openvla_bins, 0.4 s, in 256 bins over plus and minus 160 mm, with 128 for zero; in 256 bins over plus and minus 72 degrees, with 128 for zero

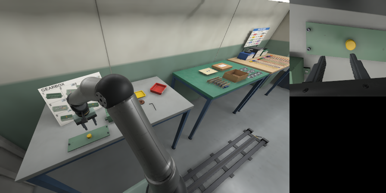R -350 189 656, 0 78 62, -79 39 -48, 48. Base. Camera 651, 0 -78 -62

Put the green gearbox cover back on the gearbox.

111 168 134 128 142 139 112 128 128 128
